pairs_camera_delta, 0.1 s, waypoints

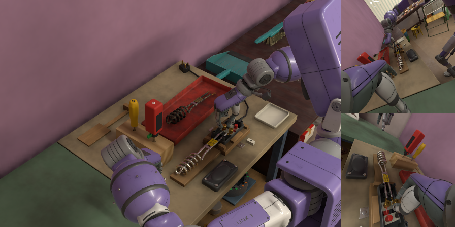R 185 37 1555, -2 77 64, -98 11 -16, 4, tips 15 33 124, 15 60 126, 7 44 63, -10 42 56. L -58 189 1240, -3 76 65, -49 55 -67, 66, tips 15 8 124, 16 -102 125, 6 -43 74, -10 -40 66. Base. Camera 1926, 2 -77 -64

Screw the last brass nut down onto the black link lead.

R: position x=+0 y=+0 z=+0 rotation rx=+0.2 ry=-15.7 rz=-13.0 grip=+1 thumb thumb_x=-1 thumb_y=-2 thumb_z=+0 index index_x=+0 index_y=+0 index_z=+0 middle middle_x=+0 middle_y=-1 middle_z=+1 ring ring_x=+1 ring_y=+0 ring_z=+0 | L: position x=+0 y=+1 z=+0 rotation rx=-0.1 ry=+0.0 rz=+0.0 grip=-1 thumb thumb_x=+0 thumb_y=+0 thumb_z=+0 index index_x=+0 index_y=+0 index_z=+0 middle middle_x=+0 middle_y=+0 middle_z=+0 ring ring_x=+0 ring_y=+0 ring_z=+0 | base forward=+0 left=+0 turn_left=+0.0
